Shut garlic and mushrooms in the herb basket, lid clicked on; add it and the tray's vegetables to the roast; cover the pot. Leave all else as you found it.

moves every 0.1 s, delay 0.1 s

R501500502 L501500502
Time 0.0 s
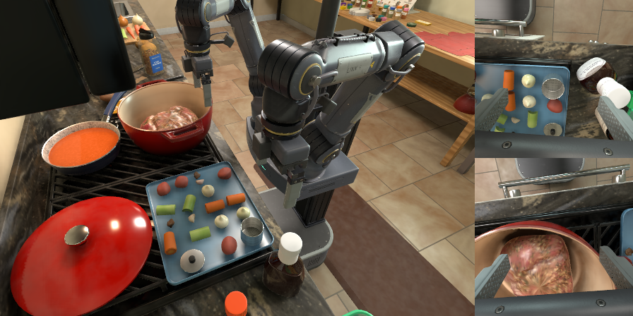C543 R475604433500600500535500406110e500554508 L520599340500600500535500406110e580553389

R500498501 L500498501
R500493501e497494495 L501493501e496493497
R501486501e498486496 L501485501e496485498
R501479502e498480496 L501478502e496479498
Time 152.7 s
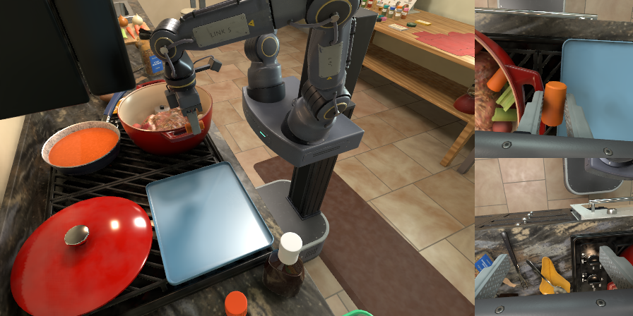C543 R465571531500600500539500408110e540524555 L470606399512599504537500407025e537528390

L470507539501499498500
L475518534501499498500
L483527523501499499500
L490531514501499499500
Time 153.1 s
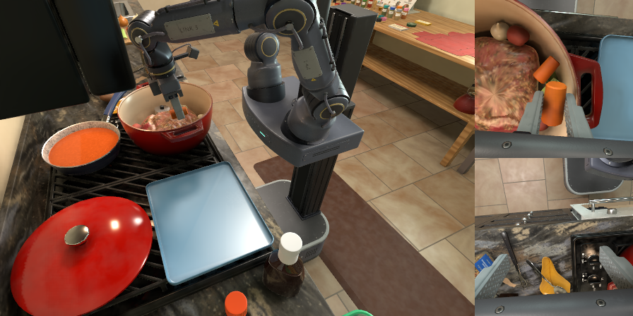C543 R465571531500600500539500408110e540524555 L459610414516599506538500408025e523534394

L496529507
L499523504
L500513502
L501505502
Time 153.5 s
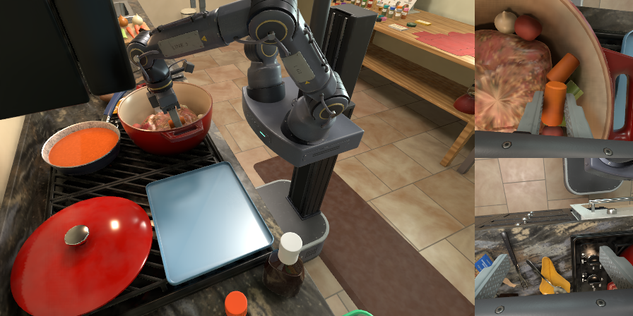C543 R465571531500600500539500408110e540524555 L457621417516598507539500408025e519537394

hold
hold
L500499501500500500537
hold
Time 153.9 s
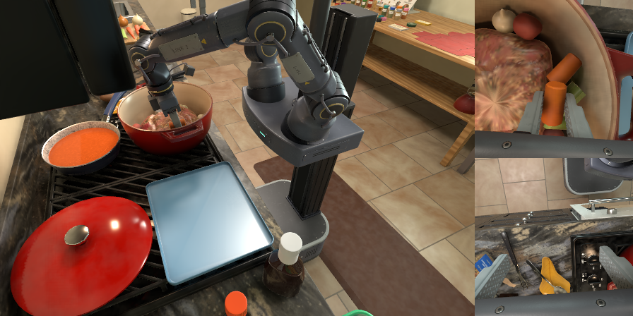C543 R465571531500600500539500408110e540524555 L457621417516598507539500408025e519537394

hold
hold
hold
hold
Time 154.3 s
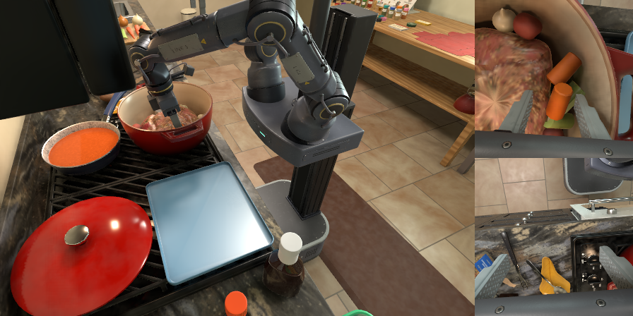C543 R465571531500600500539500408110e540524555 L457621417516598507539500408062e519537394

L501498501
L500485499499500501500
L498471496499500502500
L493462486498501507500
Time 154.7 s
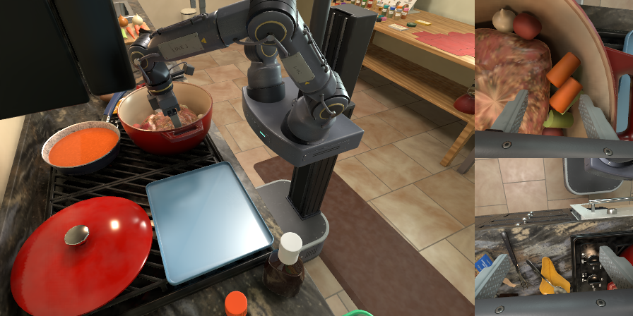C543 R465571531500600500539500408110e540524555 L456617416515599506539500408062e521535394

L488462474496503511500
L483471461495504515500
L479483453494504516500
L477494448494504518500
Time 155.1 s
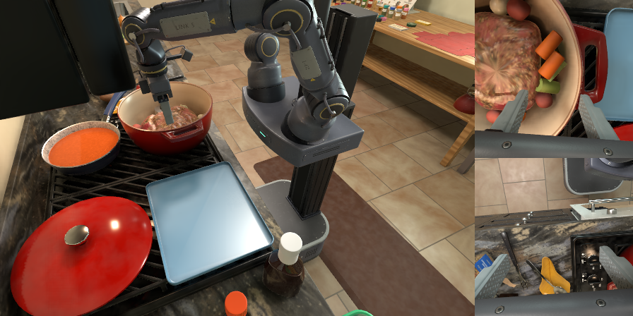C543 R465571531500600500539500408110e540524555 L450604403499600501535502406062e529531392

L476501449494504518500
L477505449493504518500e509506481
L477507450493504518500
L477507449494504518500
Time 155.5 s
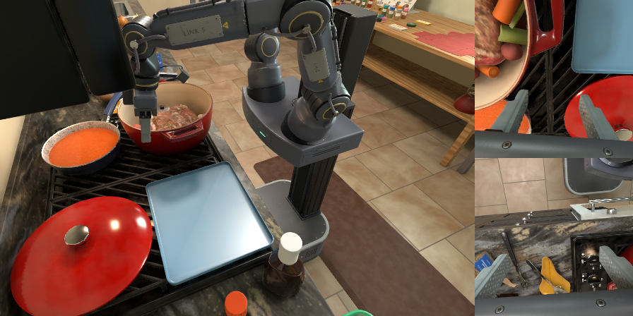C543 R465571531500600500539500408110e540524555 L440605382474596494529501404062e534532385

L477507449494504517500
L477507449495504515500
L477508449495503513500
L479508448497502508500
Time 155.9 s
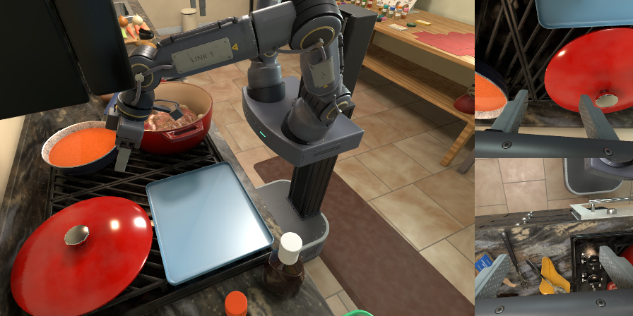C543 R465571531500600500539500408110e540524555 L430608360453587489523501403062e534538377

L481509450
L482508455
L484507460
L487506466
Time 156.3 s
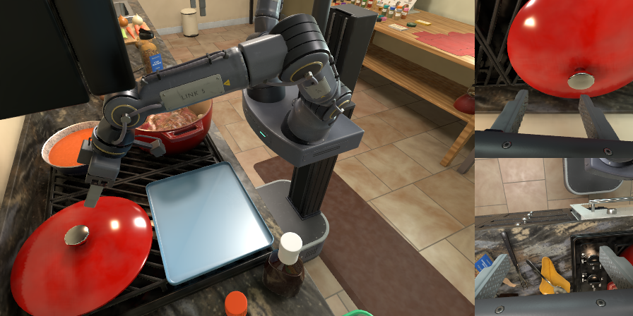C543 R465571531500600500539500408110e540524555 L422611339449585488522500402062e526550370

L490505472
L495503485
L499500496
hold
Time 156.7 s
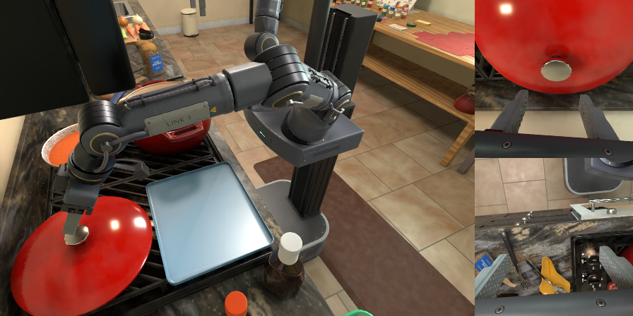C543 R465571531500600500539500408110e540524555 L418613329449585488522500402062e521557368

L501499502
L501501502
L499509502
L498519501
